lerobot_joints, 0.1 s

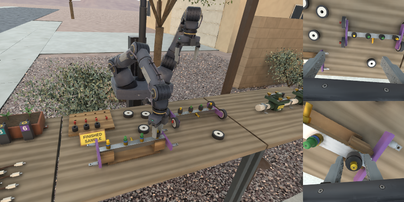R joints -21 69 -33 48 12 70 -32, 649 -124 102, 0 0 -100, -56 83 0, 40. L joints -28 19 1 76 -18 96 29, 430 114 408, 0 0 -100, 0 100 0, 110. Torso joints 592. Base. Camera 1260 -419 641, -82 34 -47, 35 93 6
{"right_j1.pos": -20.9, "right_j2.pos": 69.2, "right_j3.pos": -33.5, "right_j4.pos": 47.8, "right_j5.pos": 11.8, "right_j6.pos": 69.9, "right_j7.pos": -31.8, "right_grip.pos": 36, "left_j1.pos": -28.2, "left_j2.pos": 18.5, "left_j3.pos": 1.0, "left_j4.pos": 75.6, "left_j5.pos": -17.8, "left_j6.pos": 95.6, "left_j7.pos": 28.9, "left_grip.pos": 100, "t1.pos": 592.1, "forward.pos": 0.0, "left.pos": 0.0, "turn_left.pos": 0.0}

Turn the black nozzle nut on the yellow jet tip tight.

{"right_j1.pos": -18.8, "right_j2.pos": 67.8, "right_j3.pos": -27.5, "right_j4.pos": 48.4, "right_j5.pos": 6.1, "right_j6.pos": 69.0, "right_j7.pos": -57.5, "right_grip.pos": 36, "left_j1.pos": -28.2, "left_j2.pos": 18.5, "left_j3.pos": 1.0, "left_j4.pos": 75.6, "left_j5.pos": -17.8, "left_j6.pos": 95.6, "left_j7.pos": 28.9, "left_grip.pos": 100, "t1.pos": 592.0, "forward.pos": 0.0, "left.pos": 0.0, "turn_left.pos": 0.0}
